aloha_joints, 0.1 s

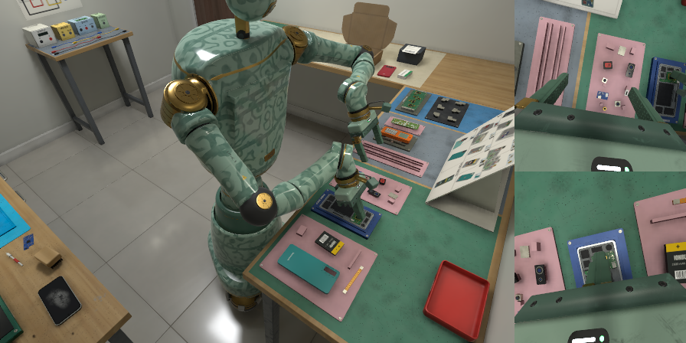R joints 65 14 -83 97 65 -106 -65, 497 -6 29, 47 0 -88, 0 -100 -1, 0. L joints 66 58 -77 137 72 -103 -73, 426 213 109, 50 -1 -86, -4 -100 -2, 110. Torso joints 325. Base. Camera 629 -642 752, -48 57 -67, 79 61 -4
[1.158, 1.005, -1.349, 2.394, 1.251, -1.800, -1.267, 1.00, 1.139, 0.239, -1.456, 1.689, 1.133, -1.843, -1.142, 0.00, 0.325, 0.000, 0.000, 0.000]

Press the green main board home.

[1.162, 1.004, -1.346, 2.387, 1.257, -1.797, -1.275, 1.00, 1.123, 0.232, -1.467, 1.651, 1.113, -1.800, -1.169, 0.00, 0.324, 0.000, 0.000, 0.000]
